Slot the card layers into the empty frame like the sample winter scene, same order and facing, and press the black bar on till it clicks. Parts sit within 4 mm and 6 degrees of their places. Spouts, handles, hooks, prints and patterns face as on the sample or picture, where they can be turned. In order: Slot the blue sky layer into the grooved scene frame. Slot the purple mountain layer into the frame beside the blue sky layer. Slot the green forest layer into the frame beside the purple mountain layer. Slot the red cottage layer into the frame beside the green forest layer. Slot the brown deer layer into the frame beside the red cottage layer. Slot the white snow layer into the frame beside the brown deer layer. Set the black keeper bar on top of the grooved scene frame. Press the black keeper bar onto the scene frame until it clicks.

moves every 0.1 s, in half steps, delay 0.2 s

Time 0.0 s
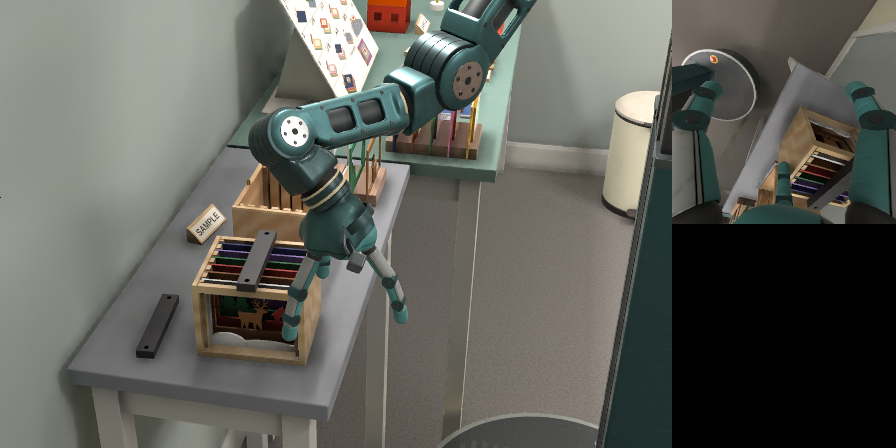C531 R503688517500600500404500528148t500416653i573542653m427542653e539624561

hold
R500494500
R500480500e500482500
R500464500e500464500
R500452500e500454500
R502452501e500456500
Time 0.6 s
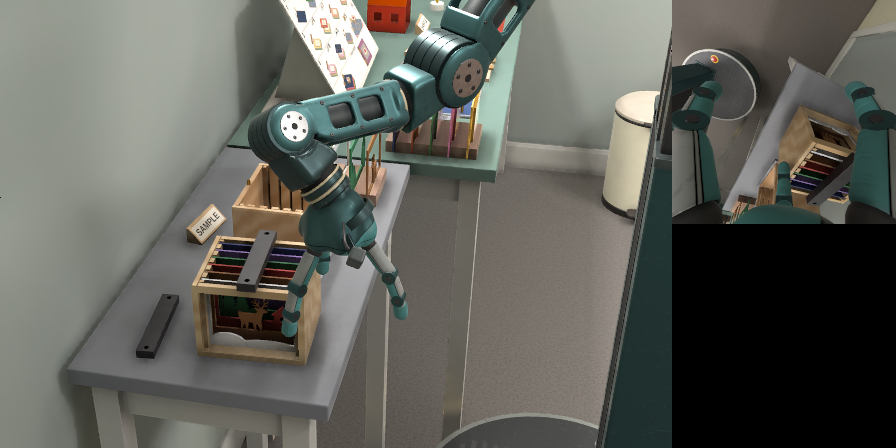C531 R503685517500600500404500528148t500416653i573542653m427542653e539623561

R502460501e500456500
R500478500e500468500
hold
R500500500
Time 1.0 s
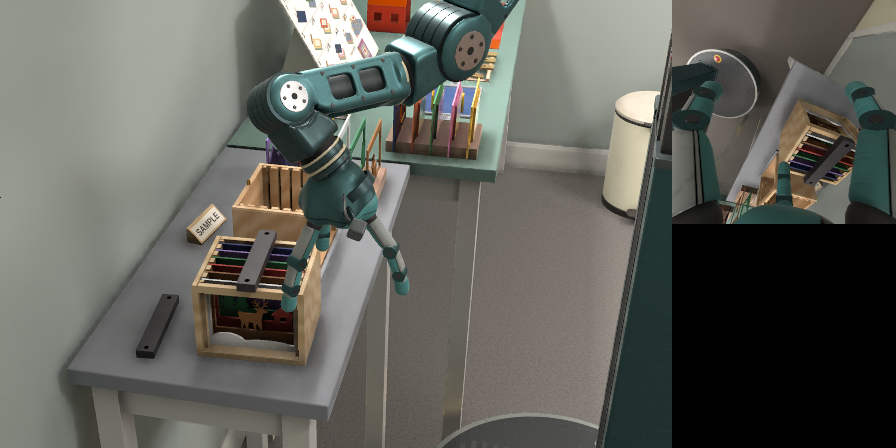C531 R503676518500600500404500528148t500416653i573542653m427542653e539614561

hold
hold
R499500502
R488500506502496501500t500506500i495497500m505497500
R474500513502490504500t500512500i490494500m510494500
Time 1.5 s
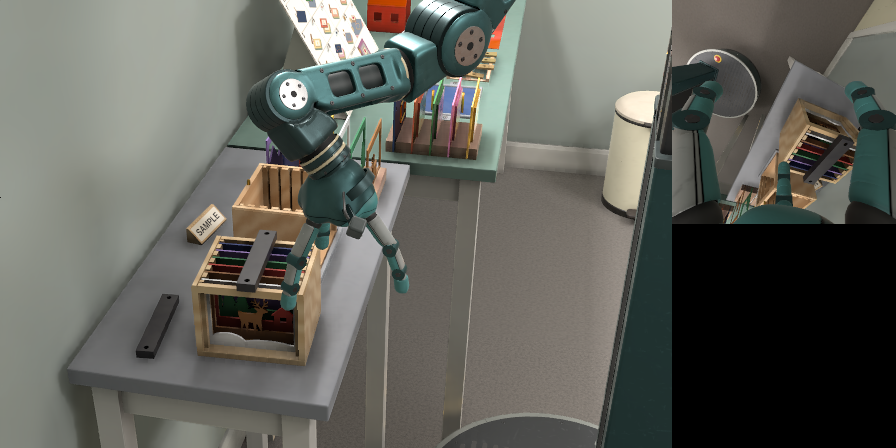C531 R503676517500600500404500528148t500416653i573542653m427542653e539612561

R446500529503482507500t500511500i490494500m510494500
R423498544502472508500t500509500i491495500m509495500
R409494561502464511500t500506500i491495500m509495500
R406492576501456513500t500505500i491495500m509495500
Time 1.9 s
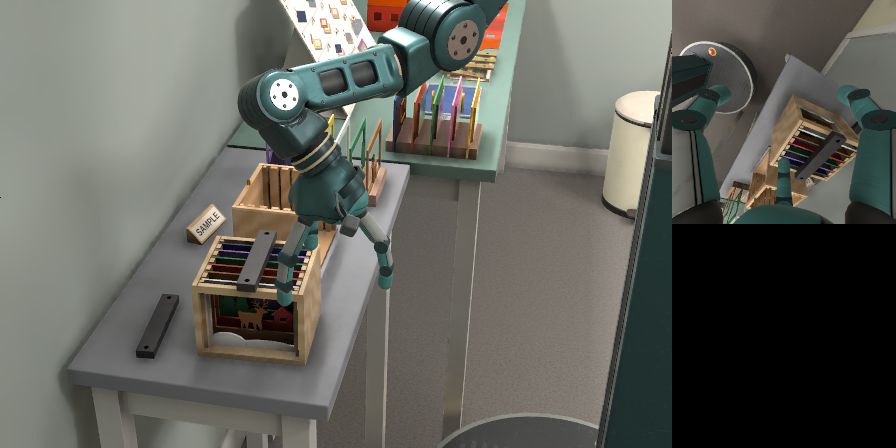C531 R497676520498600501402497521130t500426653i564537653m436537653e535609560

R413490591499452512500t500505500i491495500m509495500
R422488599499448509500t500507500i491495500m509495500
R435490606498446506500t500508500i491495500m509495500
R444492612499444502500t500508500i490494500m510494500
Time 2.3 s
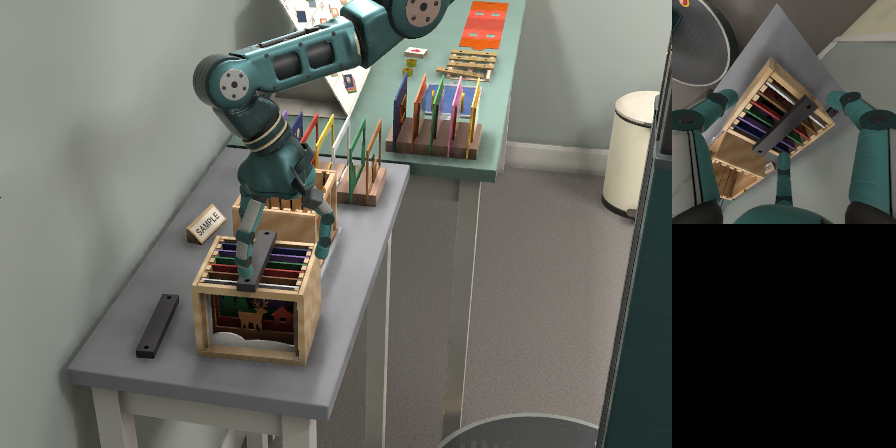C531 R478675535490599499401490492110t500434653i553531653m447531653e524599563

R458498617500444500500t500508500i490494500m510494500
R468500621499444497500t500508500i490494500m510494500
R481504626501446496500t500508500i490494500m510494500
R489502626501448496500t500509500i495497500m505497500
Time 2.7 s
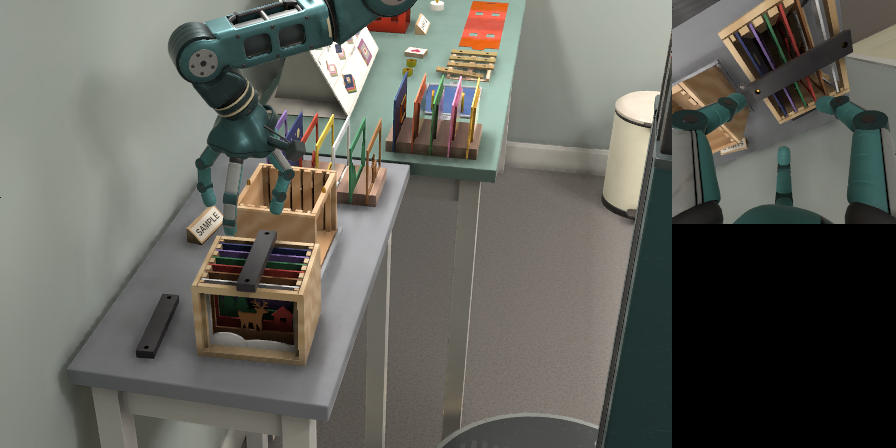C531 R466673558489599493412487455086t500444653i542524653m458524653e518596573

R499504625502448497500t500512500i495497500m505497500
R504504624502448497500t500512500
R511504624502450497500t500503499i494496498m506496498
R516502625501450498500t500509497i485491495m515491495
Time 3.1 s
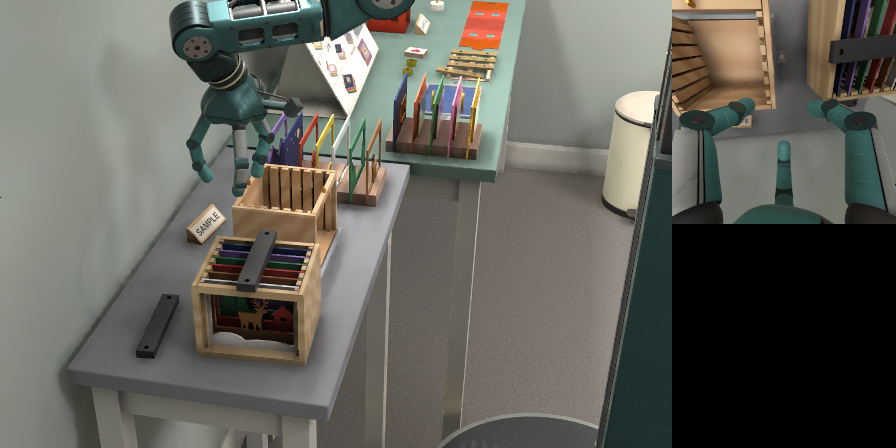C531 R464674584495599490434490426065t500455653i534520653m466520653e519601586

R521502624503450499500t500503499i498499499m502499499
R527502623504450501500t500509498i494496498m506496498
R530500623504450501500t500499501i508504502m492504502
R533500622503450502500
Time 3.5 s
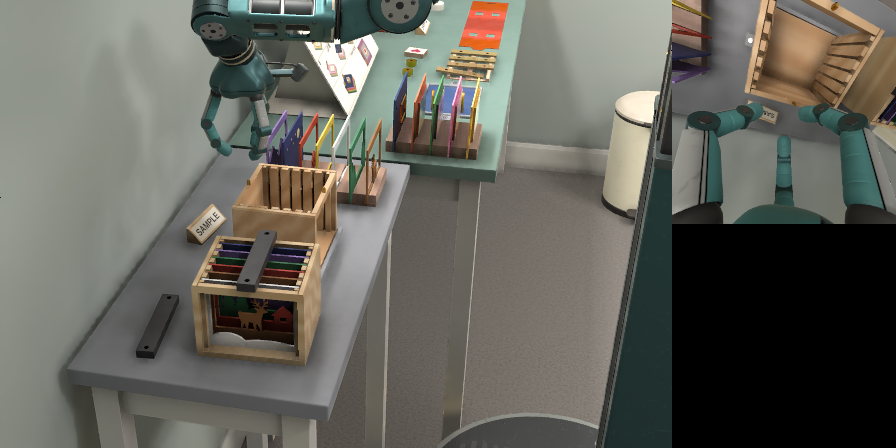C531 R467674610500600490464491407043t500465651i523513650m477513650e526610597

R534498620505450503500
R536498617508452503500t500499501i503502501
R534498609509456504500
R533498596509460504500
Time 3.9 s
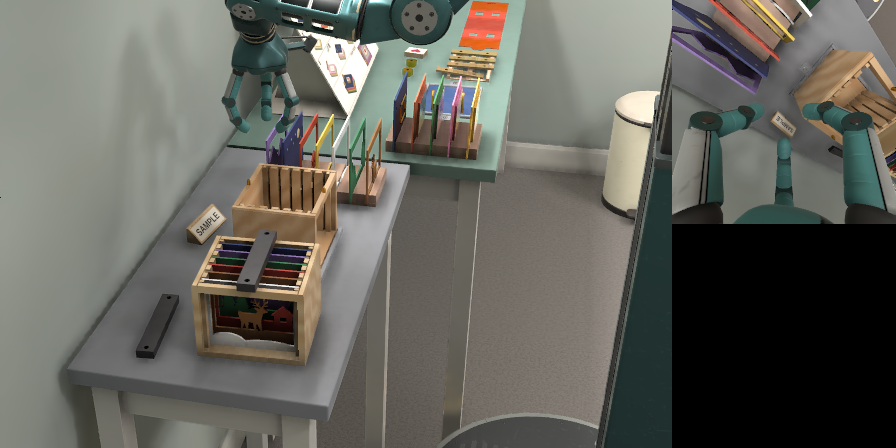C531 R473674635502600493499493400053t500464652i530517652m470517652e536618607

R526498569507470505500
R517498543505480503500
R506500519
R501500506
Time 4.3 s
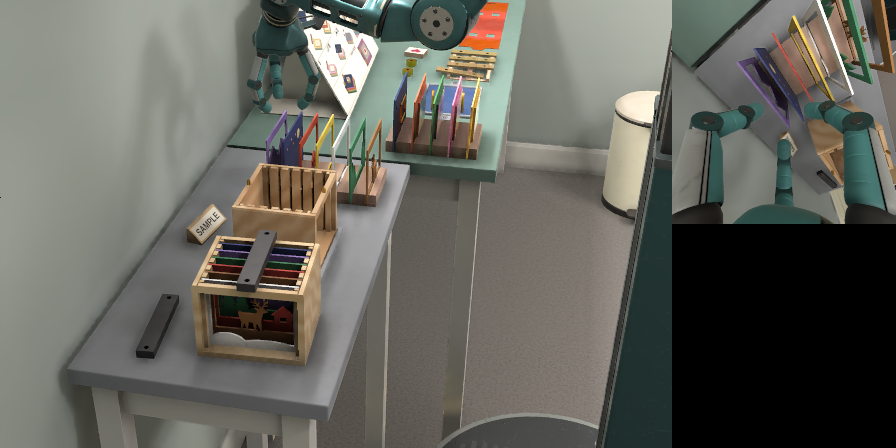C531 R480674655500600499526499403055t500464653i531518652m469518652e545622613

hold
hold
R502500501
R503500502 B500500501
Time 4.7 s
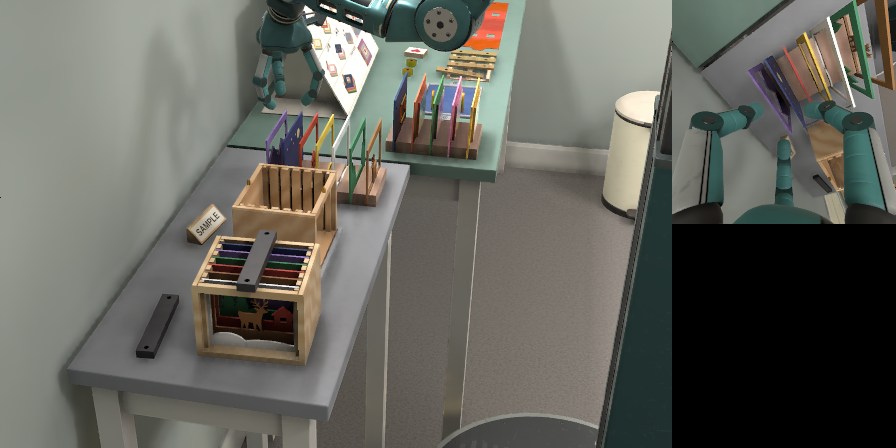C531 R480674657500600500530500405055t500464653i531518652m469518652e546623614

B501500502
R502500501 B501500504
R503500502 B501500506
R505500503 B501500507
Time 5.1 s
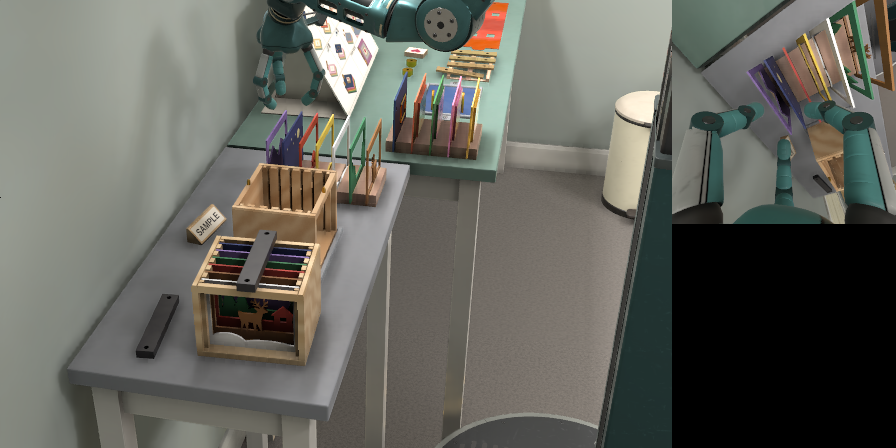C531 R481674657500600500530500405055t500464653i531518652m469518652e546623614

R508500506500502500500 B502500508
R512500508500504500500 B503500509
R512500511 B503500511
R513500514500504500500 B503500512
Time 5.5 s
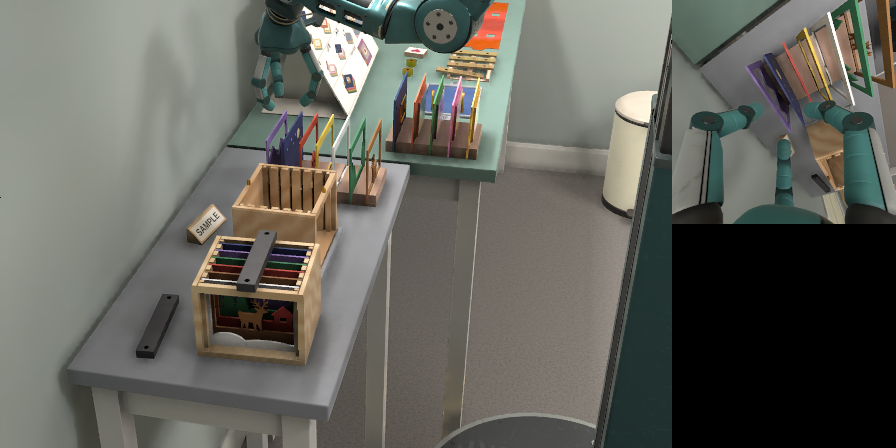C531 R480674656500600500531500405055t500464653i531518652m469518652e546623613

R513500516500504500500 B503500513
R517500517500504500500 B503500513
R521500519500504500500 B503500515
R521500522500506500500 B504500516
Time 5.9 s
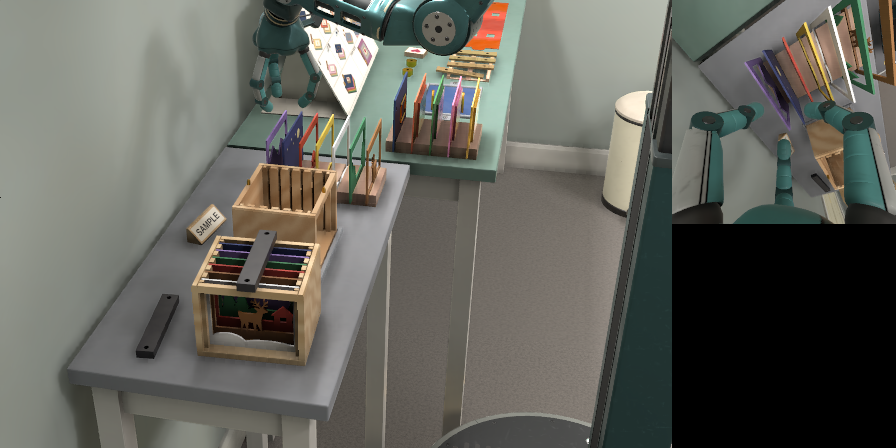C531 R479674655500600500532500405055t500464653i531518652m469518652e545624612

R520500524500506500500 B505500517
R520500524501506498500 B505500518
R523500526501506498500 B504500519
R527500528500508500500 B505500520
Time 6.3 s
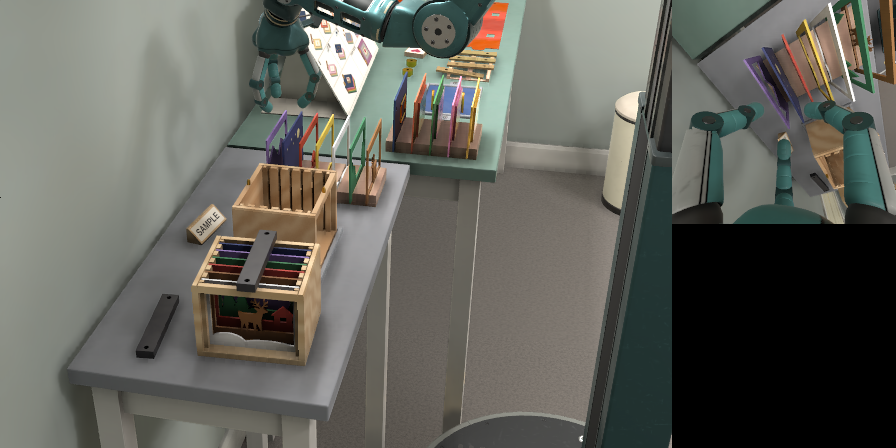C531 R479674654499600500533500405055t500464653i531518652m469518652e545625611

R528500529500508500500 B505500520
R527500531500508500500 B506500522
R527500531500508500500 B505500522
R531500533500508500500 B506500523
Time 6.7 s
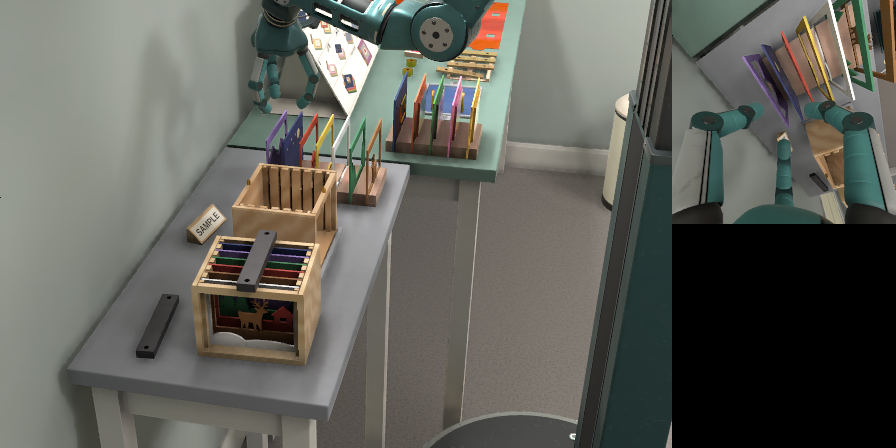C531 R479674653500600500533500406055t500464653i531518652m469518652e544626610

R532500534500508500500 B506500523
R531500536500508500500 B506500525
R533500537500508500500 B506500525
R533500537501510498500 B506500525
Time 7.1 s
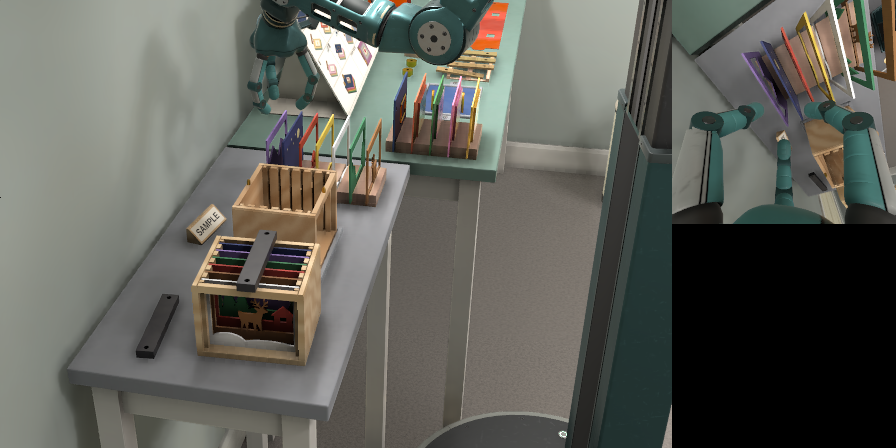C531 R478674653500600500534500406055t500464653i531518652m469518652e543626609

R534500538501510498500 B506500525
R535500541500510500500 B506500526
R535500541500510500500 B507500527
R535498541500510500500 B507500527
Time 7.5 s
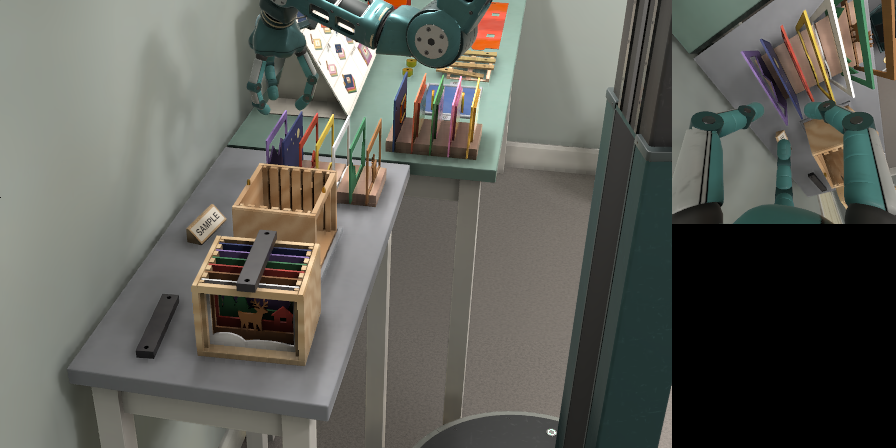C531 R478674652500600500534500406055t500464653i531518652m469518652e542627607

R535498541500510500500 B507500527
R537500542500510500500 B506500526
R537500542501510498500 B507500526
R537500542501510498500 B507500526
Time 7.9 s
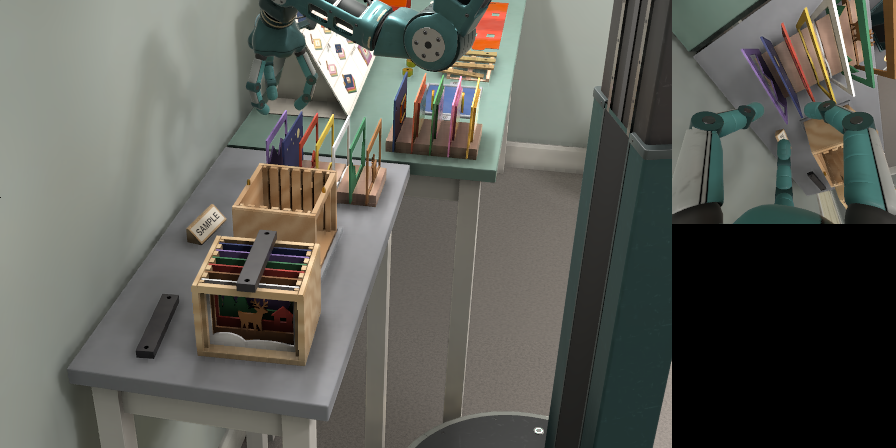C531 R478674652500600499535500406055t500464653i531518652m469518652e542628606

R537500542500510500500 B507500527
R535502541500510500500 B506500527
R535500541500510500500 B506500526
R535500544500510500500 B506500525
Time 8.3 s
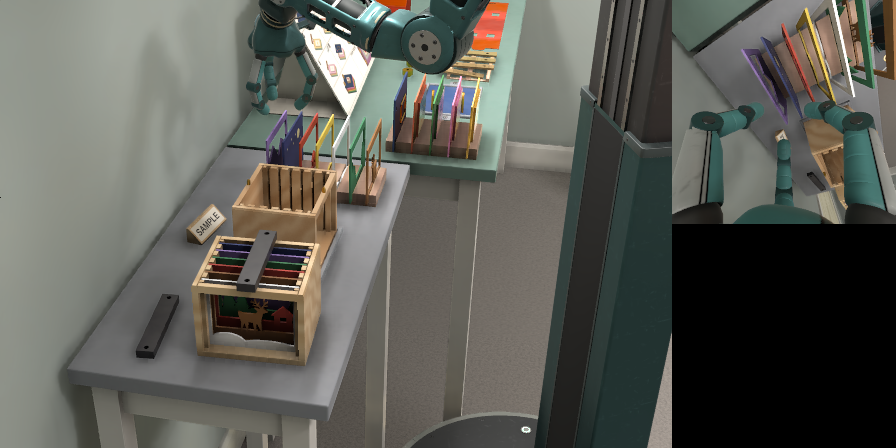C531 R478674652500600499535500406055t500464653i531518652m469518652e540628604

R535500544502512501500 B506500525
R535500541503510499500 B506500525
R533498540501510498500 B506500524
R532498539500510500500 B506500523
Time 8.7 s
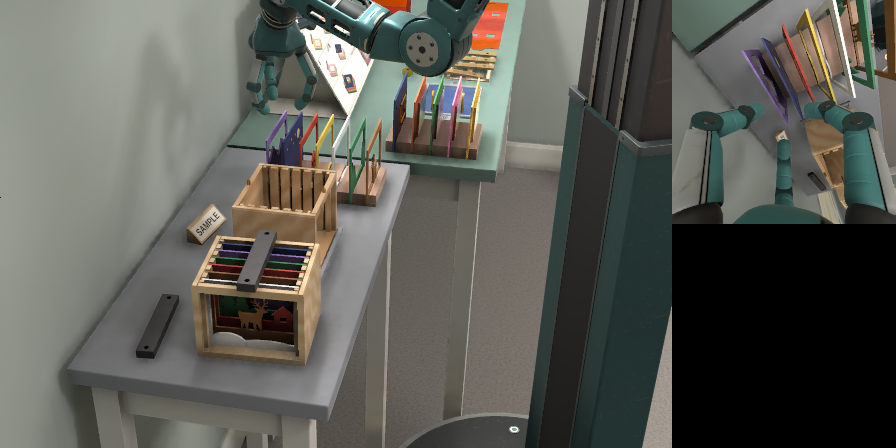C531 R478674652499600500534500406055t500464653i531518652m469518652e540629603

R532500539500510500500 B506500523
R533500537500510500500 B506500522
R531500536500508500500 B505500521
R529500535500508500500 B505500520
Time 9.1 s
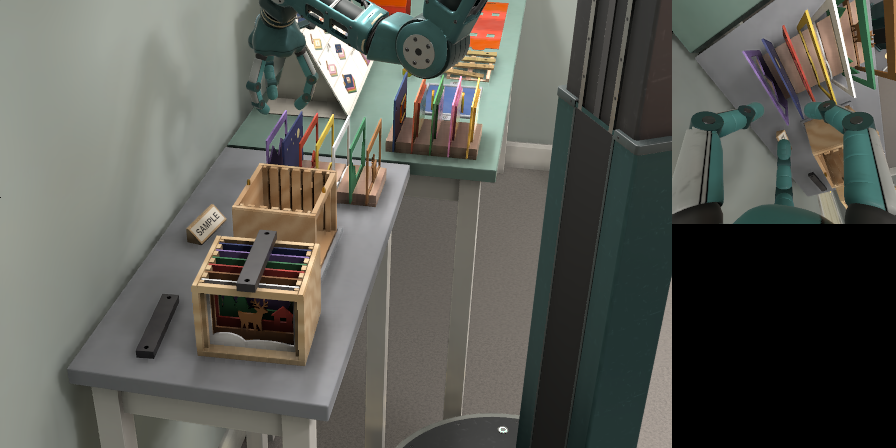C531 R478674652500600500534500406055t500464653i531518652m469518652e539629601

R528500534500508500500 B505500520
R528500534501508498500 B505500519
R524500531501508498500 B504500518
R526500530500508500500 B504500517
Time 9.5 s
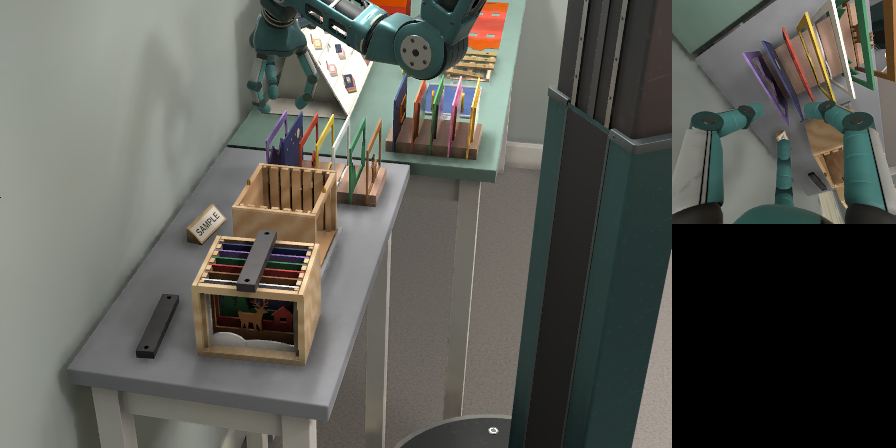C531 R478674653500600499534500406055t500464653i531518652m469518652e538629600

R524500529500508500500 B504500516
R523500526500506500500 B504500514
R522500525500506500500 B503500513
R520500524500506500500 B503500512
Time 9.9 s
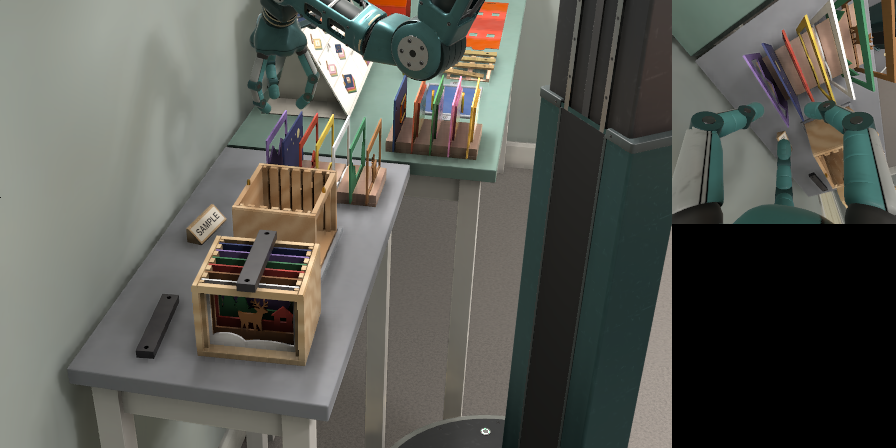C531 R478674654500600500534500406055t500464653i531518652m469518652e537629599

R517500521500506500500 B503500511
R515500520500504500500 B503500510
R515500517500504500500 B502500509
R513500514501504498500 B502500508
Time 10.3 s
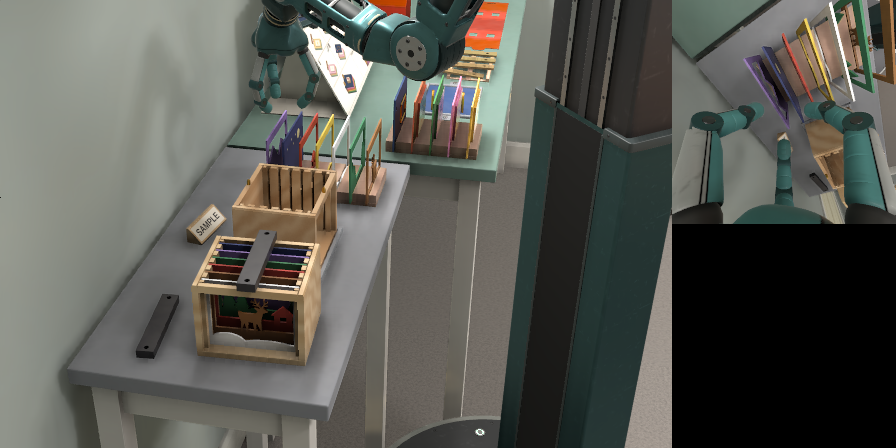C531 R479674654500600499533500406055t500464653i531518652m469518652e536629599

R511498512501504498500 B501500506
R511498512500504500500 B501500504
R509500511 B501500503
R506500509502502501500
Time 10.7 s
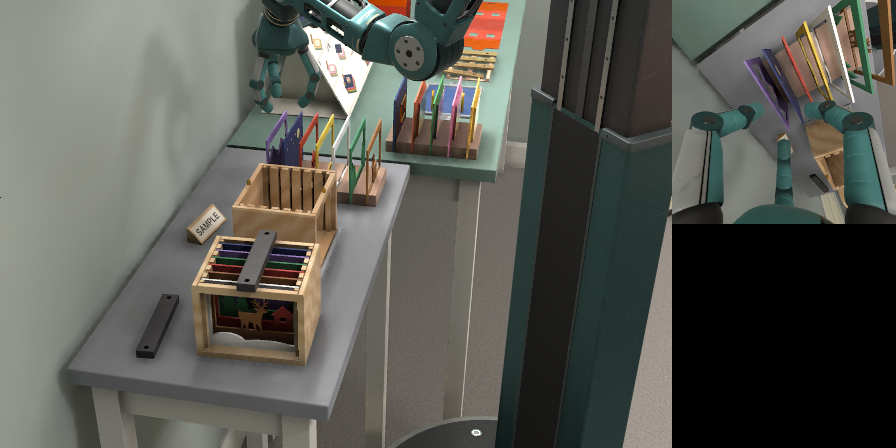C531 R479674655501600500532500405055t500464653i531518652m469518652e536629599

R504500505
R502500504500502500500
R502500504
hold
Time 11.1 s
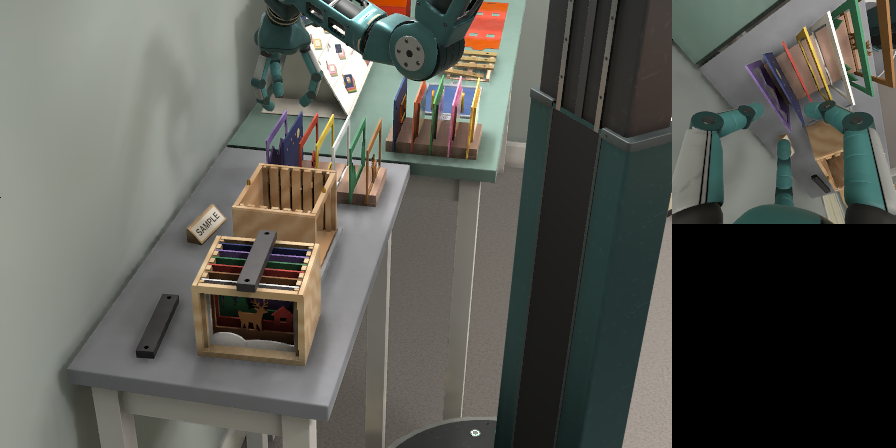C531 R480674656500600500531500405055t500464653i531518652m469518652e536629599

hold
hold
R500500500t500501500
R503504502t500506500i495497500m504497501
R507508505t500511500i490494500m509495501
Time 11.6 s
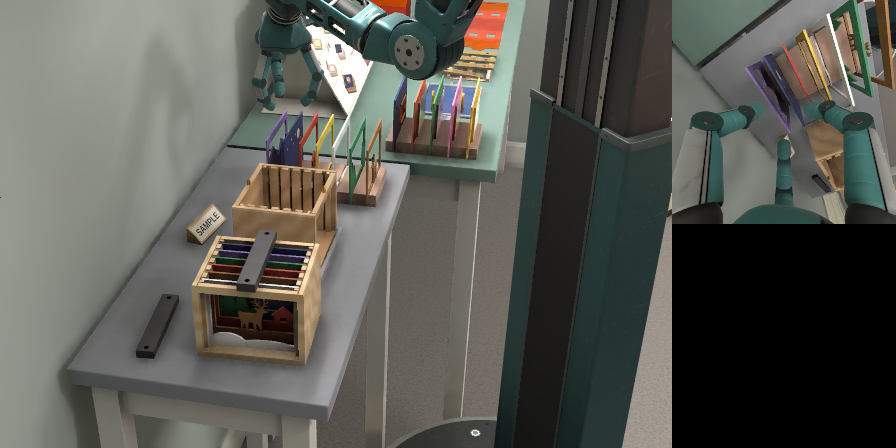C531 R480674657500600500531500405055t500464653i531518652m469518652e536629599

R509516508t500502500i498499500m501499500
R510520510t500507498i491495497m509495497
R508520506t500503500i498499500m503498500
R505516503t500504499i495497499m505497499
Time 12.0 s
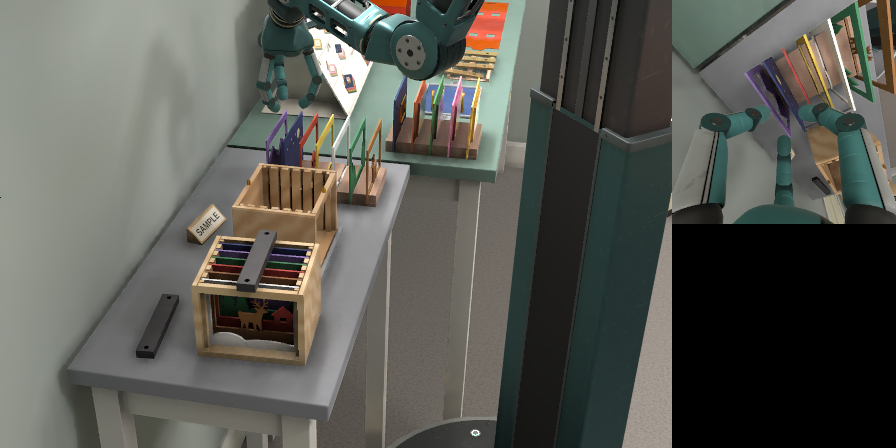C531 R481676658500600500531500405042t500471653i525515652m474515653e537629599

R502516501t500511496i486492494m514492494
R500516500t500501501i500500501m501500501
R500510500t500502499i497498499m503498499
Rt500495503i506504504m494504504
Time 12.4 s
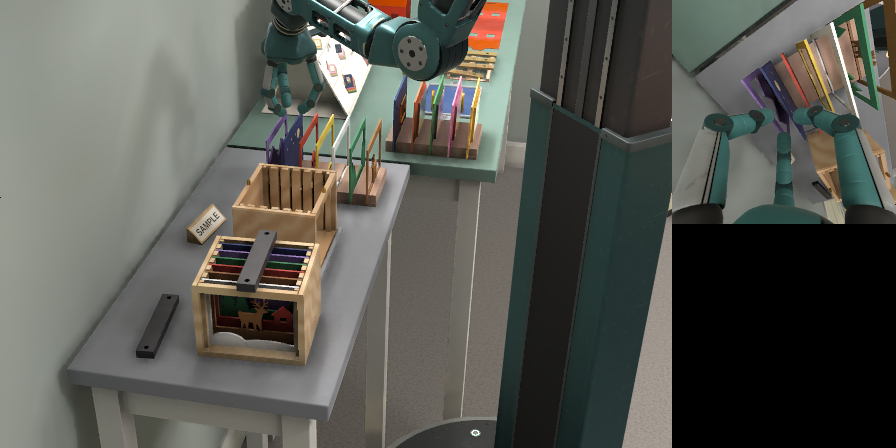C531 R482680659500600500531500405020t500480650i515509649m484509649e537629599

Rt500497501m496502502
hold
hold
hold
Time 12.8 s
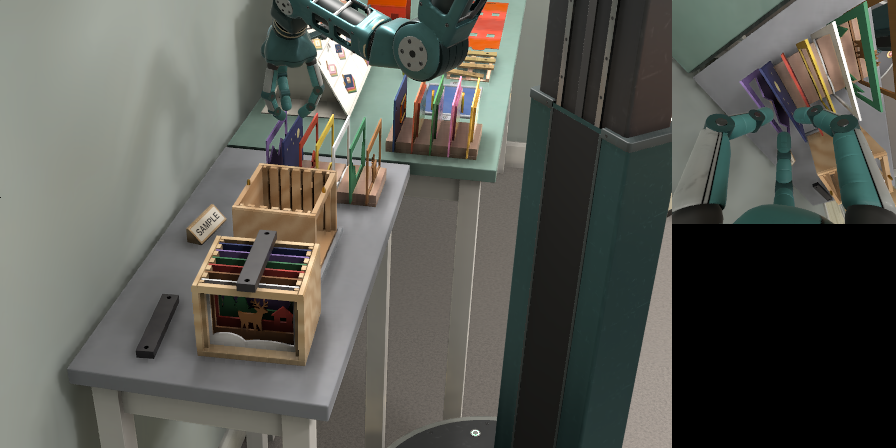C531 R482681659500600500531500405031t500476652i520512652m480512653e538629599

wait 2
R498506499500502500500t500505500i495497500m505497500
R499516497
R499528497t500505500i495497500m505497500
R499536497t500505500i495497500m505497500
R498532499t500505500i495497500m505497500
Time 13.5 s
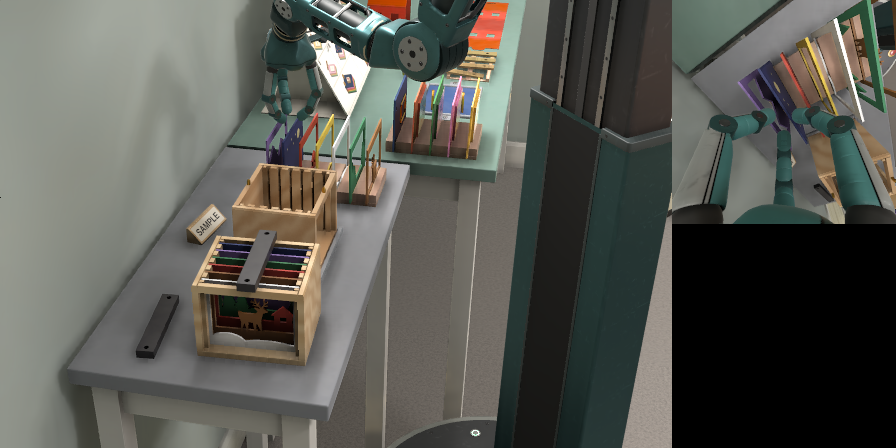C531 R482683658500600500530500405023t500480652i517510653m483510653e537629599

R500522500t500505500i495497499m505497499
R500510500t500505500i495497499m505497499
Rt500505500i495497500m505497500
Rt500505500
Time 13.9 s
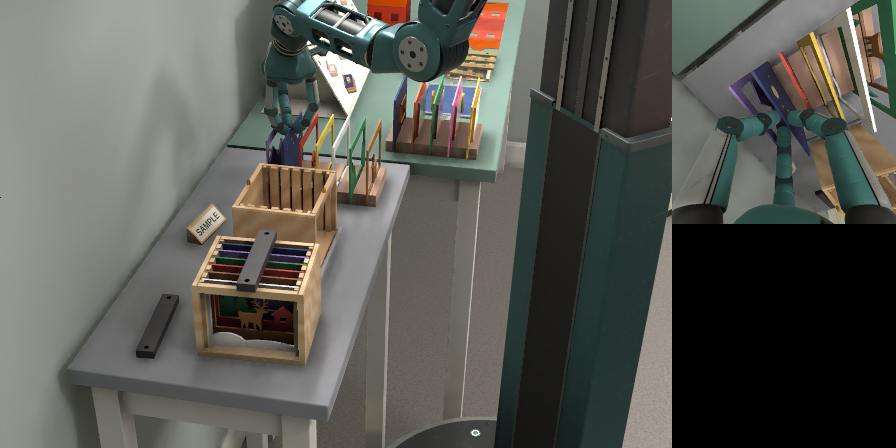C531 R482688658500600500530500405010t500486652i511507653m488507653e538629599

Rt500500499i501500500m505497500
Rt500499500m506497499
Rt500506497i490494495m508495495
Rt500512495i483490490m514492490
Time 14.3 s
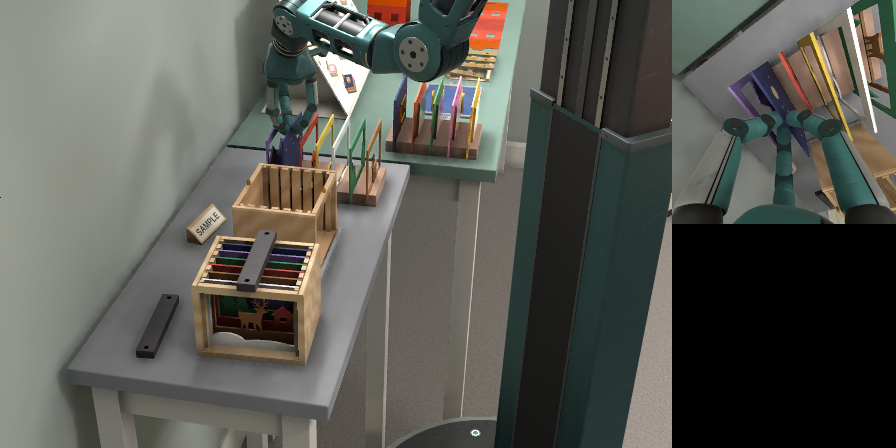C531 R482688658500600500530500405005t500489652i511506653m492505654e538629599

Rt500516492i478487486m518490486
hold
R500496500
R500484500t500512493
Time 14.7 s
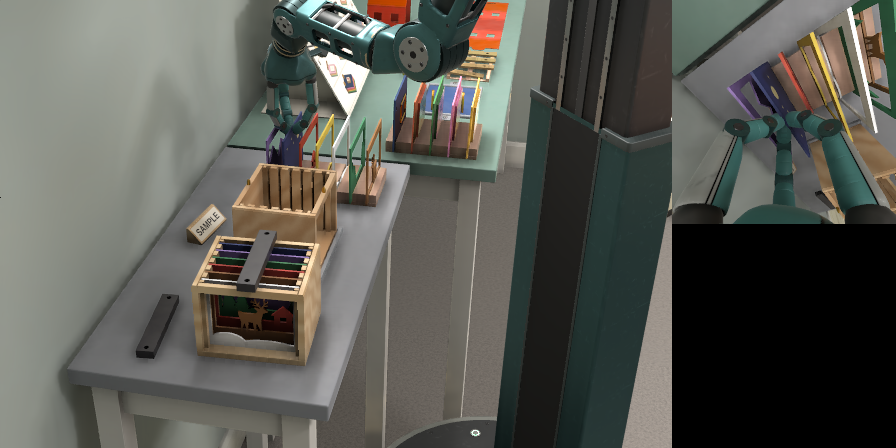C531 R482689658500600500530500405000t500493651i509505653m494503652e538629599

R498466499
R498436489
R493410478
R493388468
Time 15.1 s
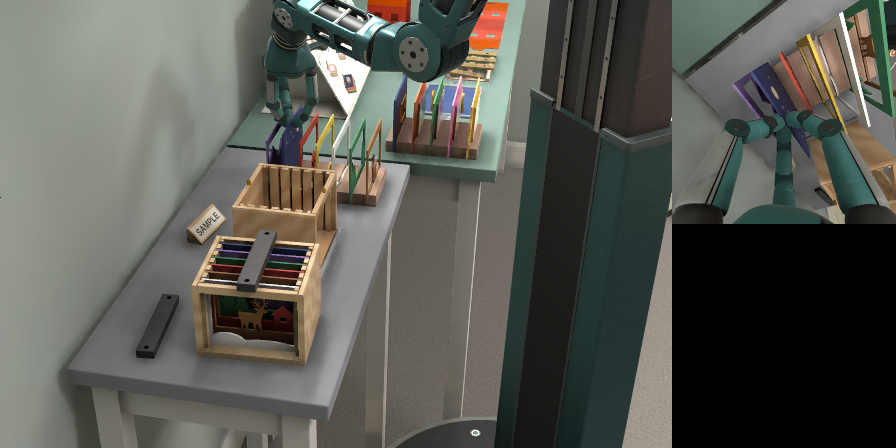C531 R482684658500600500530500405000t500493651i509505653m494503652e538629599

R491382460
R487400435499500497500
R480428409
R475462388498500496500
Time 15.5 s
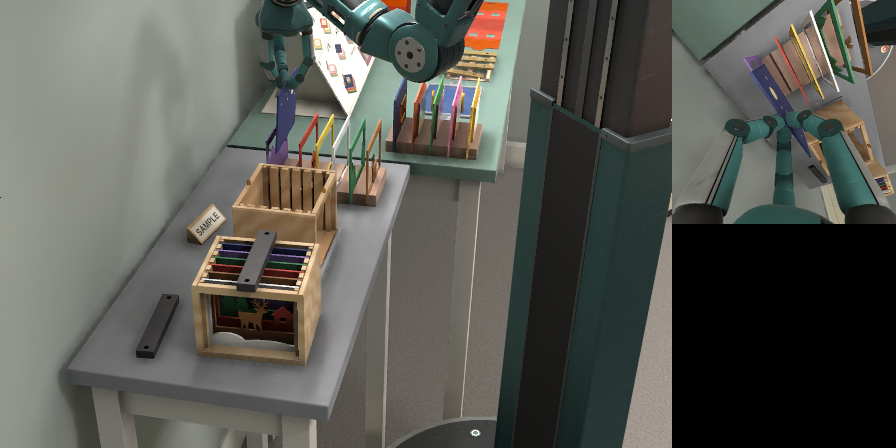C531 R480662651499600501530501405000t500493651i509505653m494503652e536629598

R473488374498500496500
R473502367498500496500
R473504370498500496500
R475502381498502496500
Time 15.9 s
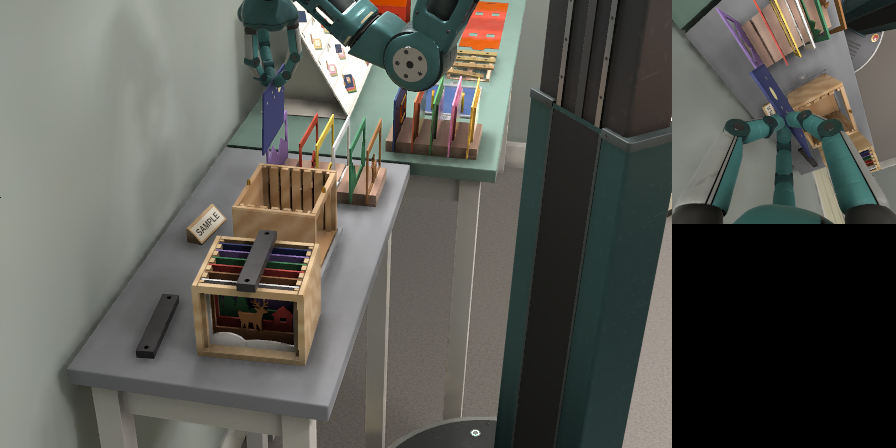C531 R476655628502600500530500405000t500493651i509505653m494503652e533630591

R478504395498500496500
R483508423498500496500
R490512454
R495514482
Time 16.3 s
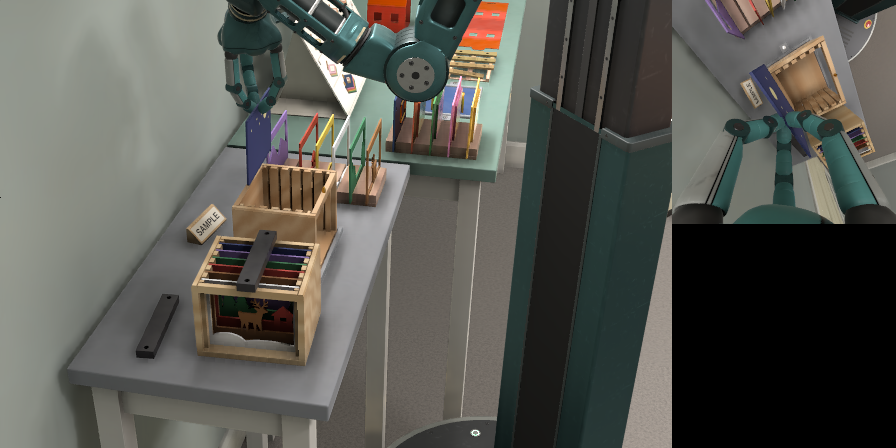C531 R471656604504600500530499405000t500493651i509505653m494503652e531630582

R499512494
R500506500
hold
hold
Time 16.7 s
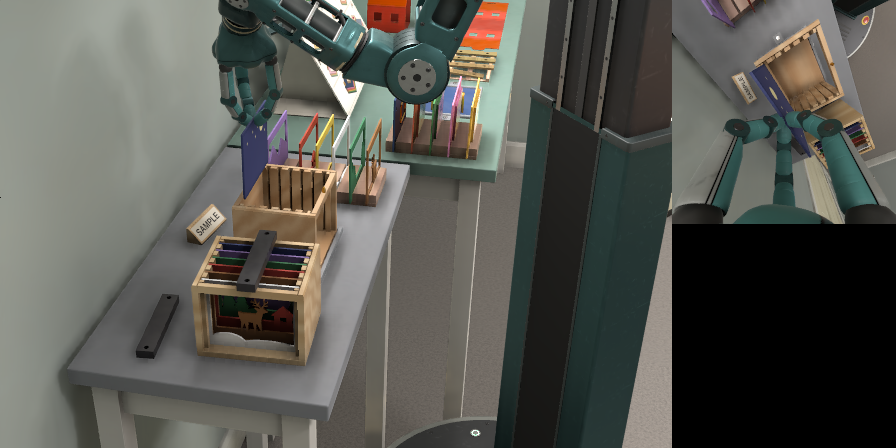C531 R470658600505600499530498404000t500493651i509505653m494503652e531630580

R500500500
hold
R502502501
R502504501501502498500
R502510501
R500516500
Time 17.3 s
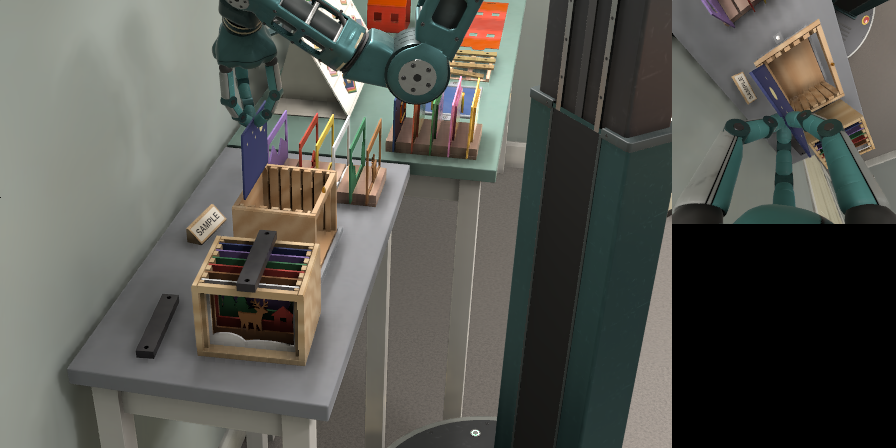C531 R470658600505600499530498405000t500493651i509505653m494503652e531630580

R500526500
R501538498
R501556498
R500572500
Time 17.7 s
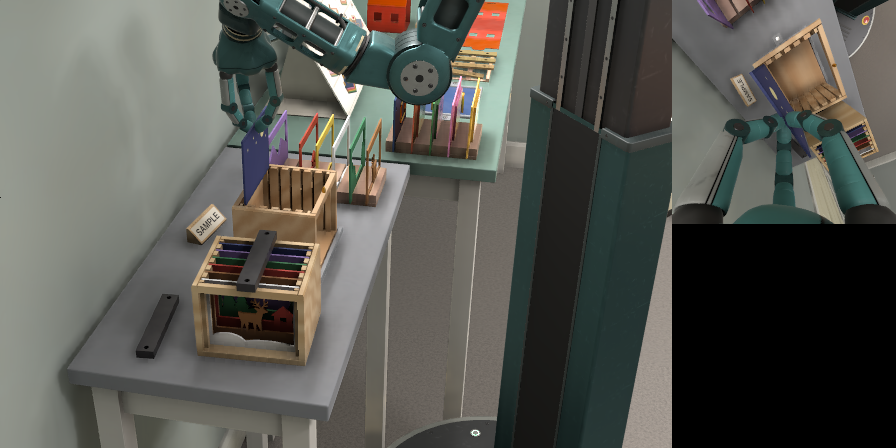C531 R470662600506600500529498404000t500493651i509505653m494503652e532630580

R500578500
R500572500
R500550500
R500530500502500501500
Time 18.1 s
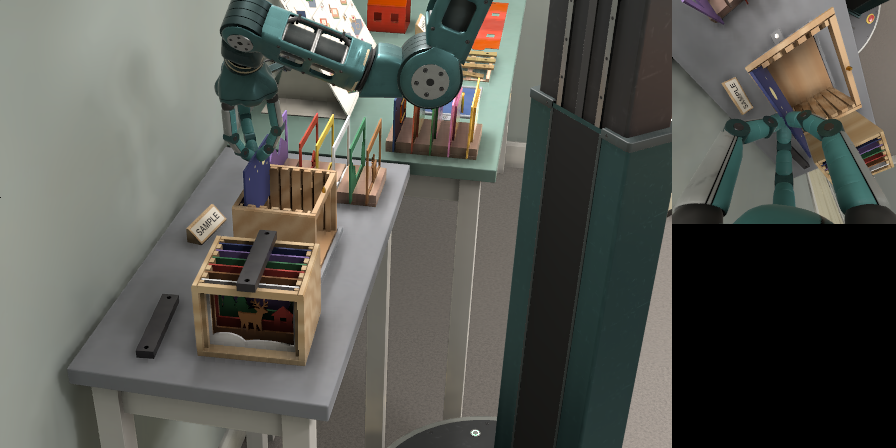C531 R470675600506600500529498404000t500493651i509505653m494503652e536631580

hold
hold
hold
hold
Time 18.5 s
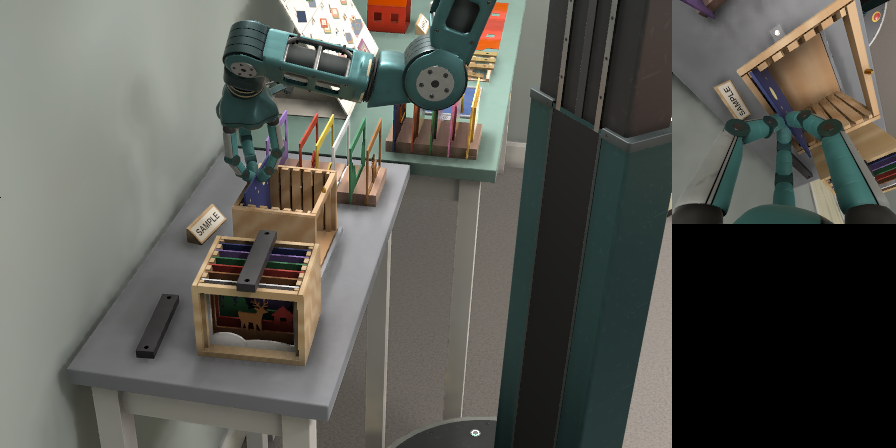C531 R470683600506600500529499404000t500493651i509505653m494503652e537632580

R500502500
Rt500505496i487492491m509495492
R500502500t500493500i501500497m496503498
Rt500485501i511506499m486508500
Rt500483502i512507500m484509502
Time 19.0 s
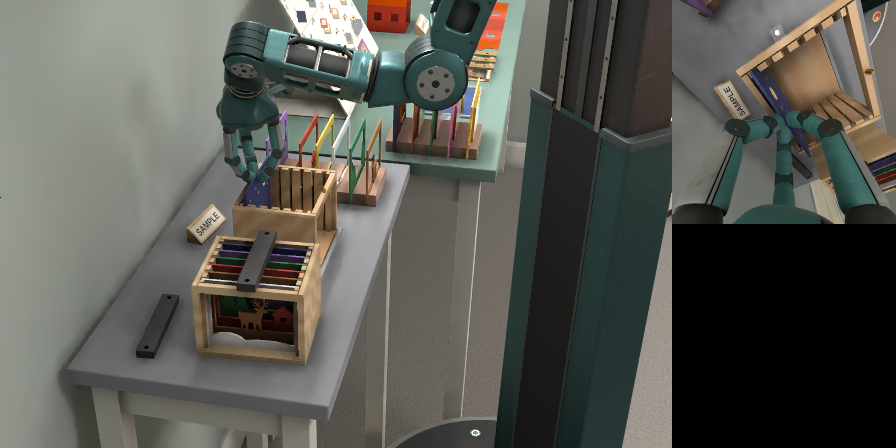C531 R470683600506600500529499404000t500493651i509505653m494503652e537632580

R500498500i511507501m486508502
R500486500t500495501i505503501m494503501
R501472503t500499500
R502458528
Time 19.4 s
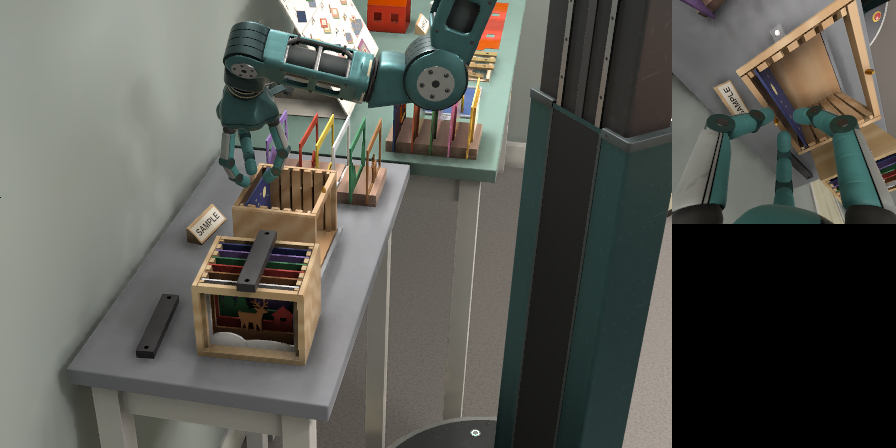C531 R470683600506600500529499404030t500476652i520512652m480512652e537632580

R505456559499500502500t500501500
R509470593m501500500
R510492616501500503500
R509504628502498504500
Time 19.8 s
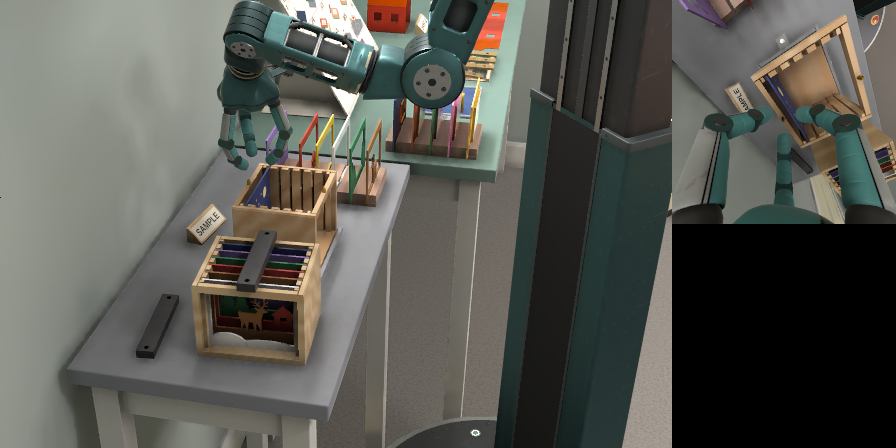C531 R470676606505600500529499404033t500475652i522513652m478513652e537632581

R511506629501498506500
R512504627
R510504626501500503500
R509506618502500504500
